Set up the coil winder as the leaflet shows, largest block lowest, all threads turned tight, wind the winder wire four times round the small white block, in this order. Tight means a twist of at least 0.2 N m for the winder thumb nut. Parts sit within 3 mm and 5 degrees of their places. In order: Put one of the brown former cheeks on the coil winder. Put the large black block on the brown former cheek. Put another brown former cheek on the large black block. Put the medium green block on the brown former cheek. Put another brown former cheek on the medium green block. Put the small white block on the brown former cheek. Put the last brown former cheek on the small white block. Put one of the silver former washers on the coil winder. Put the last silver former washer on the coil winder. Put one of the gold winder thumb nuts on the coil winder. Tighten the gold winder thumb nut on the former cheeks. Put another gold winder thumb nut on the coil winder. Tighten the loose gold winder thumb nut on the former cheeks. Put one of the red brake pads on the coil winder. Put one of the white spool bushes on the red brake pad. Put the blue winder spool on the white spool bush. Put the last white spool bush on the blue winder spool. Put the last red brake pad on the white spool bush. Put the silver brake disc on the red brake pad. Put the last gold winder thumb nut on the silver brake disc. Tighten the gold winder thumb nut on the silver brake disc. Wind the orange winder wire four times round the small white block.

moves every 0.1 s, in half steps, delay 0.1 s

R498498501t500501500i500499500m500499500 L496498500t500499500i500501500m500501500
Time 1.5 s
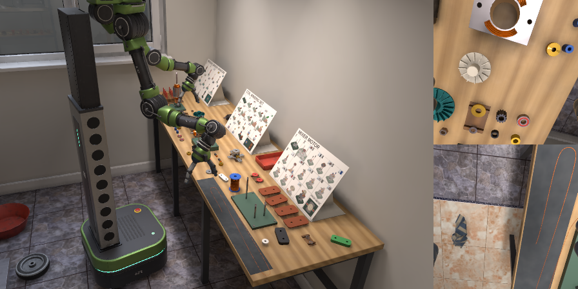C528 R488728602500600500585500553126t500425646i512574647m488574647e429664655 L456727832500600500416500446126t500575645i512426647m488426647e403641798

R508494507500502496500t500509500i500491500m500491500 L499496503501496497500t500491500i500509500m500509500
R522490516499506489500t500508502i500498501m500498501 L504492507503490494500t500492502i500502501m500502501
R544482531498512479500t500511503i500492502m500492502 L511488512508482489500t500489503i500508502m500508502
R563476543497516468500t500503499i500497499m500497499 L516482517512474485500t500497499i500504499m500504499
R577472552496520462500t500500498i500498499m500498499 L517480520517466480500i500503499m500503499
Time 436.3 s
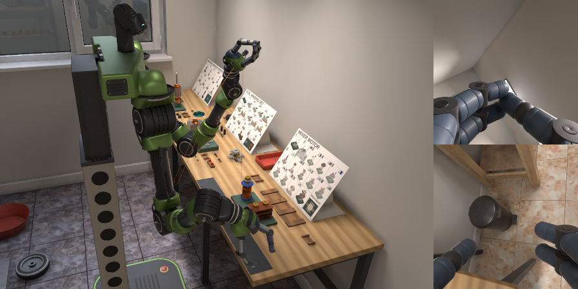C528 R540700453550582471420530449055t500463646i512536647m488536647e462717513 L534570573551433446430431518000t500502644i512494646m488494646e475692615

hold
hold
hold
hold
hold
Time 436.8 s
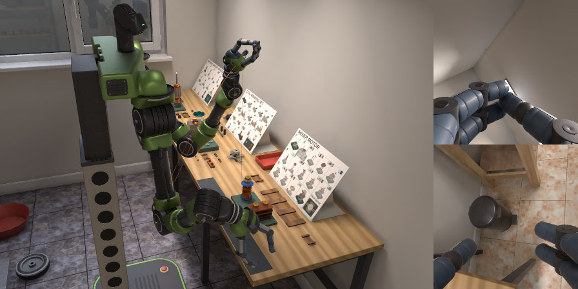C528 R540700453550582471420530449055t500463646i512536647m488536647e462717513 L534570573551433446430431518000t500502644i512494646m488494646e475692615

hold
hold
hold
hold
hold
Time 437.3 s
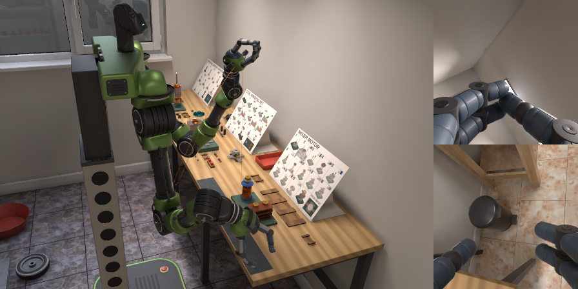C528 R540700453550582471420530449055t500463646i512536647m488536647e462717513 L534570573551433446430431518000t500502644i512494646m488494646e475692615

Li500501500
hold
hold
hold
hold
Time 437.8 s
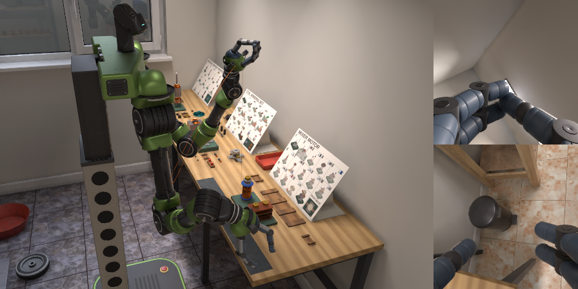C528 R540700453550582471420530449055t500463646i512536647m488536647e462717513 L534570573551433446430431518000t500503644i512494646m488494646e475692615

hold
hold
hold
hold
hold
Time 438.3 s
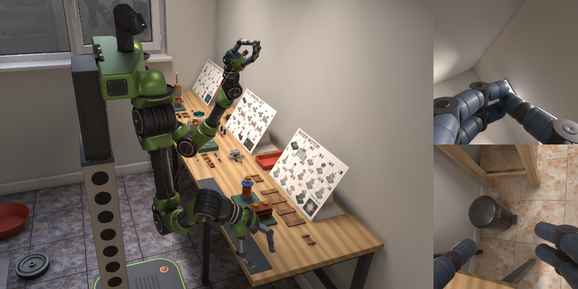C528 R540700453550582471420530449055t500463646i512536647m488536647e462717513 L534570573551433446430431518000t500503644i512494646m488494646e475692615

hold
hold
hold
Lm500500499
Lm500501500
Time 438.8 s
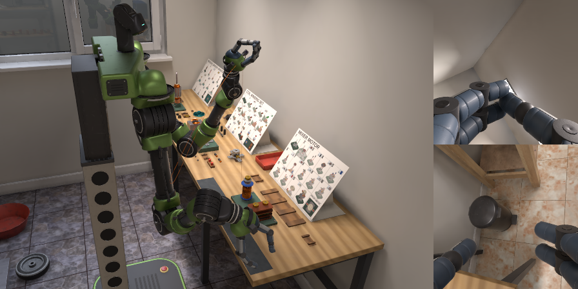C528 R540700453550582471420530449055t500463646i512536647m488536647e462717513 L534570573551433446430431518000t500503644i512494646m488494646e475692615

Lm500501500
Lm500500501
Lm500499500
Lm500500499
hold
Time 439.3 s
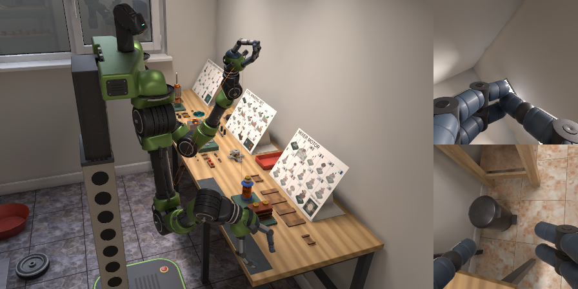C528 R540700453550582471420530449055t500463646i512536647m488536647e462717513 L534570573551433446430431518000t500503644i512495646m488495646e475692615

hold
hold
hold
hold
L496488505503500501500t500499500
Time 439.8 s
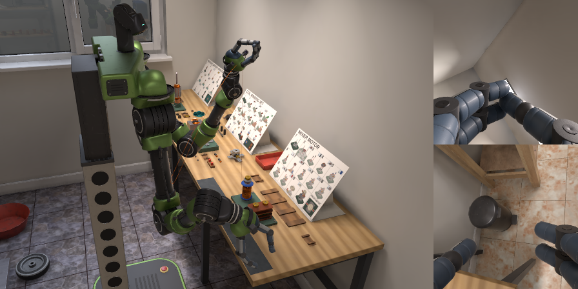C528 R540700453550582471420530449055t500463646i512536647m488536647e462717513 L534570573551433446430431518000t500503644i512495646m488495645e475692615

L497478506
L496464509504500503500
L497456511
L495450512504500503500
L494448514t500501500
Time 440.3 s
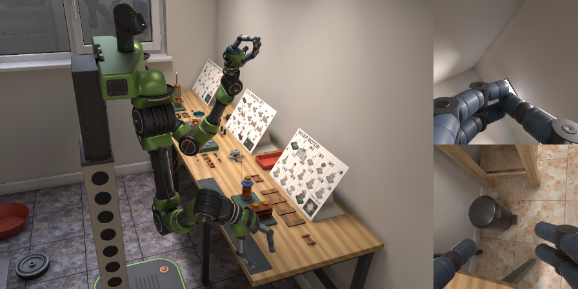C528 R540700453550582471420530449055t500463646i512536647m488536647e462717513 L534566574552434445430430518000t500502644i512494646m488494645e477690615

L491448514504498503500
L490448515
L487448514503498501500
L487450514502500499500
L486454512
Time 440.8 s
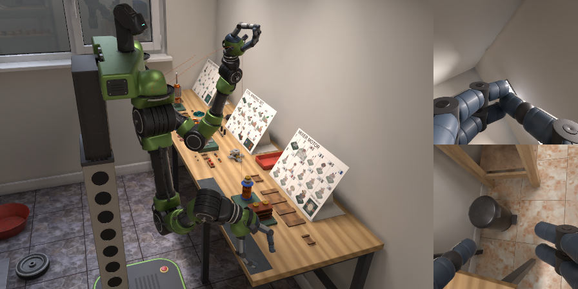C528 R540700453550582471420530449055t500463646i512536647m488536647e462717513 L533556576553436444431429516000t500503644i512494646m488494645e483683615

L487462509502500499500
L489474506t500499500
Lm500501500
hold
L496496502
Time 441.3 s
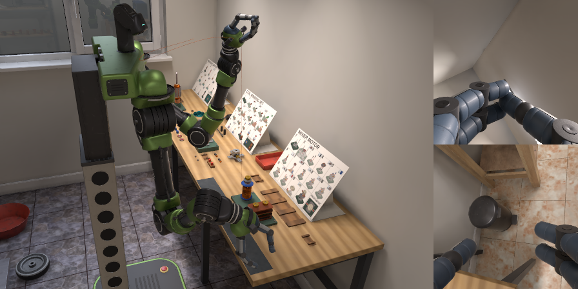C528 R540700453550582471420530449055t500463646i512536647m488536647e462717513 L532550578552435444430430516000t500502644i512494646m488494645e486679615

hold
hold
hold
hold
hold
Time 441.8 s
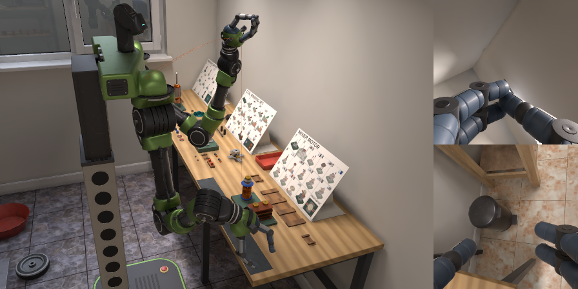C528 R540700453550582471420530449055t500463646i512536647m488536647e462717513 L532549578552435444430430516000t500502644i512494646m488494646e487679615

hold
hold
hold
hold
hold
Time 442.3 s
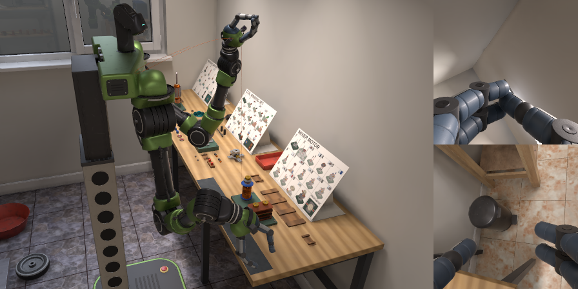C528 R540700453550582471420530449055t500463646i512536647m488536647e462717513 L532549578552435444430430516000t500502644i512494646m488494646e487679615

hold
hold
hold
hold
hold
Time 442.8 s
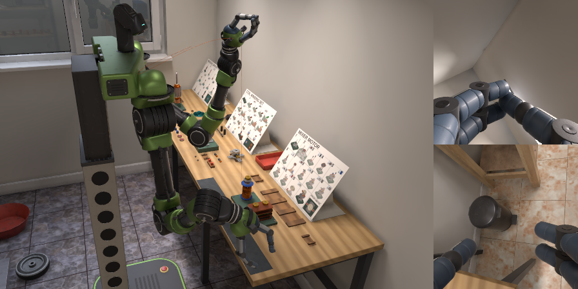C528 R540700453550582471420530449055t500463646i512536647m488536647e462717513 L532549578552435444430430516000t500502644i512494646m488494646e487679615

hold
hold
hold
hold
hold
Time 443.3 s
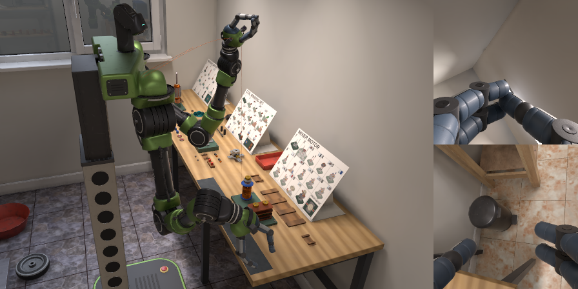C528 R540700453550582471420530449055t500463646i512536647m488536647e462717513 L532549578552435444430430516000t500502644i512494646m488494646e487679615

hold
hold
hold
hold
hold
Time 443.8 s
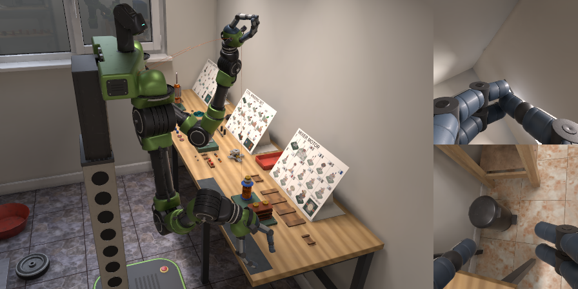C528 R540700453550582471420530449055t500463646i512536647m488536647e462717513 L532549578552435444430430516000t500502644i512494646m488494646e487679615

Lt500501500
Lt500501500
Lt500501500
Lt500499500
Lt500499500
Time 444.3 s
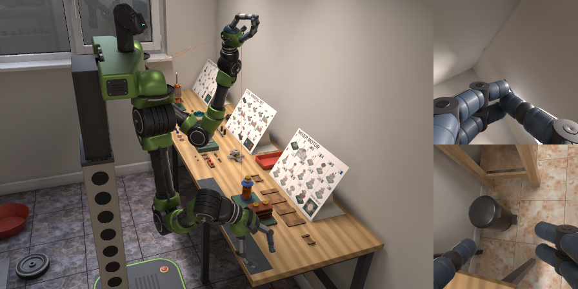C528 R540700453550582471420530449055t500463646i512536647m488536647e462717513 L532549578552435444430430516000t500503644i512494646m488495646e487679615

hold
hold
hold
hold
hold
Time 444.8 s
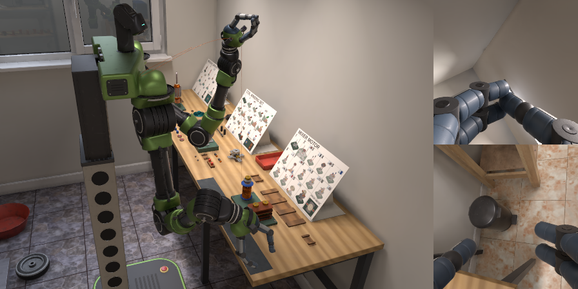C528 R540700453550582471420530449055t500463646i512536647m488536647e462717513 L532549578552435444430430516000t500503644i512494646m488495646e487679615

hold
hold
hold
hold
hold
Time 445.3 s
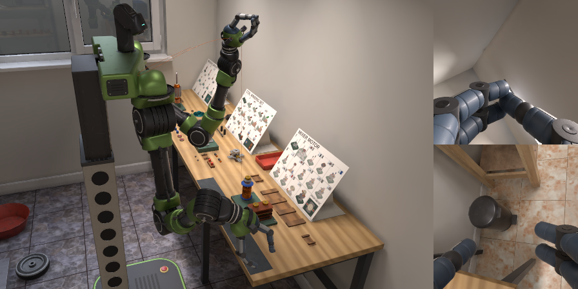C528 R540700453550582471420530449055t500463646i512536647m488536647e462717513 L532549578552435444430430516000t500503644i512494646m488495646e487679615

R509494518505496497500
R522490538512492496500
R540488567521484493500
R551488588529480491500
R556492606536476490500
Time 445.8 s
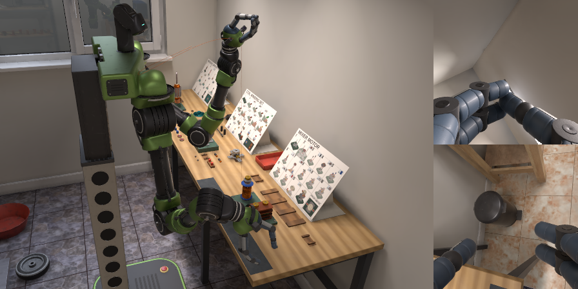C528 R543699457552582477422534448055t500463646i512536647m488536647e463717513 L532549578552435444430430516000t500503644i512494646m488495646e487679615

R554496616540476490500
R549500623543474491500 Lm500500501
R543502624544474493500 Lm500500501
R536504625543474496500 Lm500501500
R531506624543476496500 Lm500500499
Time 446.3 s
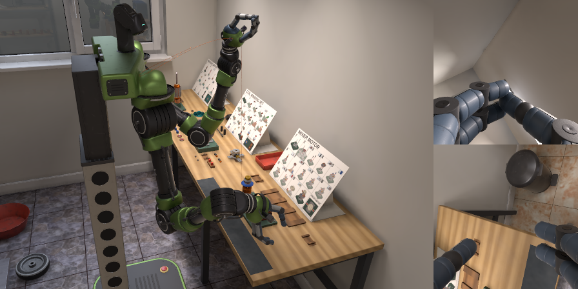C528 R554698481558581509434553447055t500463646i512535647m488535647e465717516 L532549578552435444430430516000t500503644i512494646m488494646e487679615

R526506622544476497500
R518504621545476499500
R513504620546476501500
R507504616544478502500 Lm500501500
R500502613545478504500
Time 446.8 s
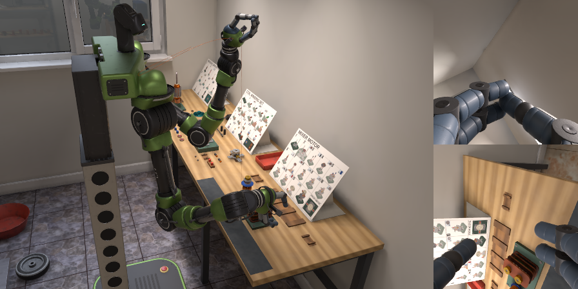C528 R560700506554573542442569455055t500463646i512535647m488535647e464718522 L532549578552435444430430516000t500502644i512494646m488494646e486679615

R495502611544478506500
R491500608544478506500
R488500606545478508500
R485500600543478509500
R481500598544478511500
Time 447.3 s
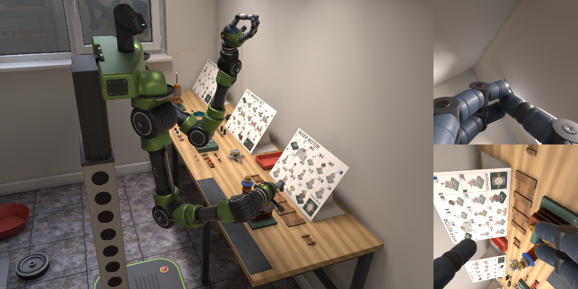C528 R560700529543557569445578470055t500463646i512535647m488535647e460719527 L532549578552435444430430516000t500503644i512494646m488494646e486679615

R479500593543480513500
R476498587544480515500
R474496584542480516500
R472496580542480516500
R470496577541480517500
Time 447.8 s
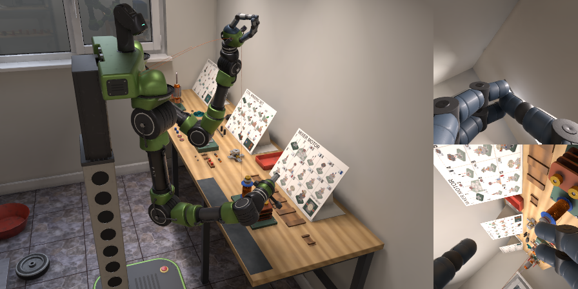C528 R556700548527536589441579486055t500463646i512535647m488535647e456720531 L532549578552435444430430516000t500503644i512494646m488494646e486679615

R467498571542480519500
R467498567540480520500
R467498562541480522500
R467498558539480522500
R467498553540480524500
